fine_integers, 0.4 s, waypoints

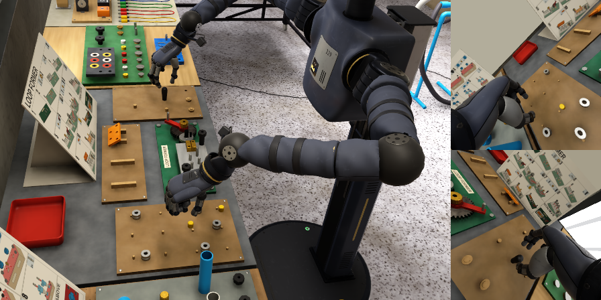R 524 -334 77, 0 0 -100, 94 35 0, 39, tips 15 20 124, 24 73 125, 6 73 125, -10 40 66, -21 39 59. L 555 332 111, 0 0 -100, -98 19 0, 19, tips 15 -23 124, 15 -71 126, 6 -44 74, -10 -41 66, -22 -39 60. Base. Camera 685 1108 890, -21 -77 -60, -97 21 8
52395,-33390,7723,-17839,-25836,-58,3859,1473,1978,12437,2399,7339,12516,640,7334,12512,-989,4035,6602,-2145,3860,5945,55486,33213,11124,20007,-24202,-45,1931,1521,-2278,12401,1525,-7064,12557,627,-4354,7432,-974,-4054,6623,-2154,-3929,5972,0,0,0

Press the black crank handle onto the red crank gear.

52589,-34257,7243,-18224,-25557,-70,3802,1470,2021,12431,2396,7283,12512,643,7316,12507,-991,4047,6621,-2122,3862,5952,55472,33303,11117,20006,-24200,-45,1922,1534,-2260,12403,1534,-7068,12529,617,-4358,7399,-977,-4012,6598,-2139,-3936,5967,1,0,-6
